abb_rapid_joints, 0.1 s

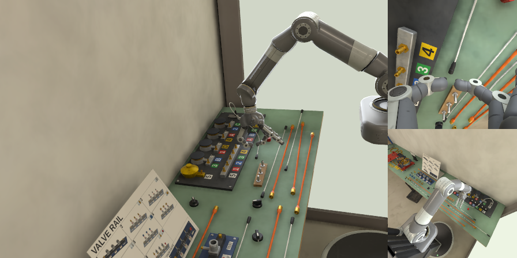R joints 7 52 -2 92 1 53 128, 614 -41 59, -11 18 -98, -95 -32 5, 11, tips 0 -21 156, 30 122 159, 0 14 155, -30 123 159. Torso joints 879. Base. Camera 273 1548 1019, 33 -82 -46, -94 -32 -12
MoveAbsJ [7.4,51.6,-1.9,92.1,1.0,52.9,127.5], vmax, fine, tool0;
g_MoveTo 11.0;
Set_thumb [0.0,-20.8,155.5];
Set_index [30.3,122.0,159.0];
Set_middle [0.0,13.5,155.5];
Set_ring [-30.3,122.6,158.9];
Set_torso [878.6];
Set_base [0.0,0.0,0.0];

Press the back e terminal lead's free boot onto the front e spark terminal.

MoveAbsJ [7.1,52.8,-2.5,92.9,4.1,50.6,131.4], vmax, fine, tool0;
g_MoveTo 14.5;
Set_thumb [0.0,-21.8,156.5];
Set_index [30.3,123.9,157.0];
Set_middle [0.0,14.5,158.5];
Set_ring [-30.3,124.6,157.0];
